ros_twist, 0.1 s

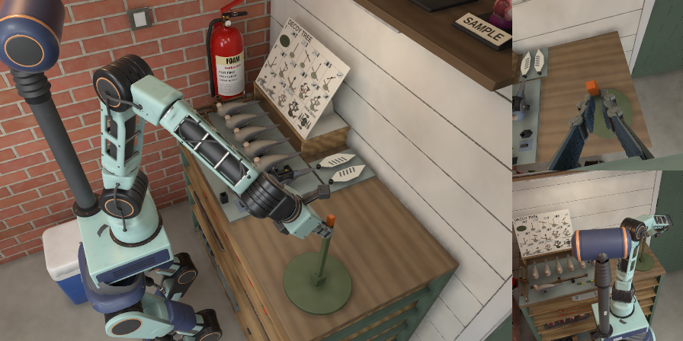R 439 -325 281, 61 4 -79, 6 -100 0, 13. Base. Camera 35 -785 1092, 30 63 -72, 90 -43 0

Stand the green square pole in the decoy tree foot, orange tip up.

twist: {linear: {x: -0.001, y: -0.002, z: -0.066}, angular: {x: 0.00, y: 0.00, z: 0.00}}
gripper: {position: 0.000}
cmd_vel: {linear: {x: 0.000, y: 0.000}, angular: {z: 0.00}}
